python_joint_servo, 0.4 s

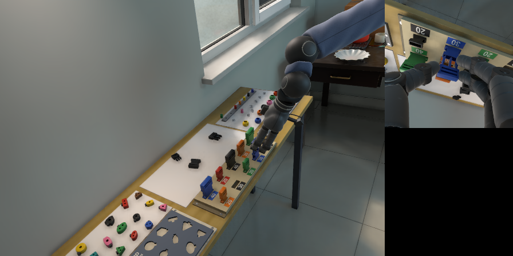R joints 42 67 -71 121 -52 -47 19, 631 -377 89, 45 -2 -89, -19 97 -12, 29, tips 0 -27 176, 15 22 177, -15 27 178. Torso joints 869. Base. Camera 304 387 691, 53 -66 -53, -83 -54 -16
arm.servo_j([0.727, 1.168, -1.231, 2.119, -0.901, -0.823, 0.339])
arm.gripper.move(0.029)
arm.move_thumb(0.000, -0.027, 0.176)
arm.move_index(0.015, 0.022, 0.177)
arm.move_middle(-0.015, 0.027, 0.178)
torso.move(0.869)
base.move(0.000, 0.000, 0.000)

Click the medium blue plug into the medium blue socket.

arm.servo_j([0.712, 1.164, -1.235, 2.106, -0.868, -0.828, 0.312])
arm.gripper.move(0.014)
arm.move_thumb(0.000, -0.022, 0.174)
arm.move_middle(-0.015, 0.019, 0.176)
